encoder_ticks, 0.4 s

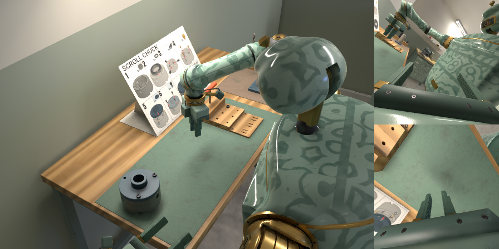R joints 95 68 -100 112 115 -96 24, 427 -338 101, -1 1 -100, -76 65 1, 25. L joints 24 48 -41 106 -57 91 -94, 300 109 175, -41 -89 21, -75 46 47, 110. Torso joints 344. Base. Camera 51 568 897, 32 -72 -62, -92 -39 -2
3132,2816,912,3321,3354,960,2324,25,2323,2588,1581,3258,1400,3087,981,110,344,0,0,2048

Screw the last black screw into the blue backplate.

3062,2958,970,3266,3345,968,1638,25,2324,2588,1581,3258,1400,3087,981,110,344,0,0,2048
